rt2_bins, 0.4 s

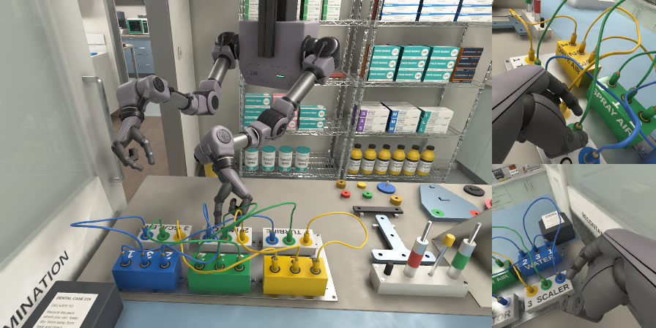R 740 -26 172, 1 71 -71, 98 -14 -12, 11, tips 15 28 124, 22 65 125, 5 44 74, -11 40 66, -27 38 59. L 729 227 74, 71 3 -71, 20 -97 15, 11, tips 14 -28 124, 22 -64 125, 5 -44 69, -11 -40 62, -27 -38 56. Base. Camera 1166 542 537, -75 -45 -48, -51 86 1

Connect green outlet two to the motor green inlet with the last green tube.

0 128 128 128 128 128 128 226 128 128 128 128 128 128 128 128 128 128 128 128 128 128 128 128 128 128 128 128 128 235 128 125 128 128 129 128 128 129 131 128 128 130 128 128 130 128 128 128
